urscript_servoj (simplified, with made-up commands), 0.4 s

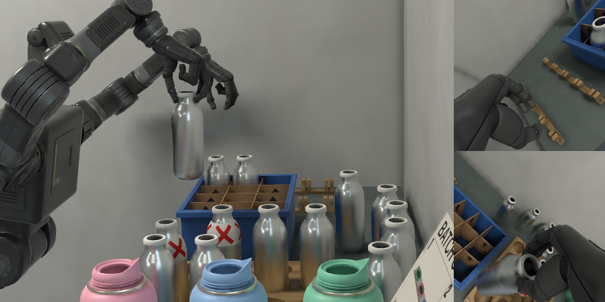R joints 146 44 -89 98 -79 92 -133, 471 -168 1166, 0 0 -100, 98 17 0, 29, tips 16 23 124, 24 67 125, 6 67 125, -10 42 56, -22 42 51. L joints 139 83 -92 99 99 -87 3, 450 441 1053, 0 0 -100, -97 26 0, 26, tips 15 -27 124, 21 -68 126, 4 -67 125, -9 -33 67, -20 -33 62. Torso joints 170. Base. Camera 778 -1748 1384, -14 97 -21, 99 13 -5
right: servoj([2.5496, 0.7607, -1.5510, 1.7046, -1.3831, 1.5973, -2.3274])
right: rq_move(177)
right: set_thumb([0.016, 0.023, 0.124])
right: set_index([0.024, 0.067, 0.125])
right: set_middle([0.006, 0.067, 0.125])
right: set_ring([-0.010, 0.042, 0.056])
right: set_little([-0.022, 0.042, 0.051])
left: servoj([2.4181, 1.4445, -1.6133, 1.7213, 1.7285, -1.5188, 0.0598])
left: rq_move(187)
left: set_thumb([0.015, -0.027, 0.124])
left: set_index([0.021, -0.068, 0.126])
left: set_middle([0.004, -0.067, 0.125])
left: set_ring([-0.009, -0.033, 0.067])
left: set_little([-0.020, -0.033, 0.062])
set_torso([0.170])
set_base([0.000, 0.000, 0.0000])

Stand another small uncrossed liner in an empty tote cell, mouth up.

right: servoj([2.5324, 0.5258, -1.5527, 1.6540, -1.3944, 1.5364, -2.1741])
right: rq_move(216)
right: set_thumb([0.017, 0.036, 0.122])
right: set_index([0.023, 0.059, 0.123])
right: set_middle([0.006, 0.060, 0.122])
right: set_ring([-0.010, 0.042, 0.057])
left: rq_move(188)
left: set_thumb([0.016, -0.028, 0.124])
left: set_middle([0.004, -0.066, 0.124])
left: set_ring([-0.010, -0.033, 0.068])
left: set_little([-0.020, -0.034, 0.063])
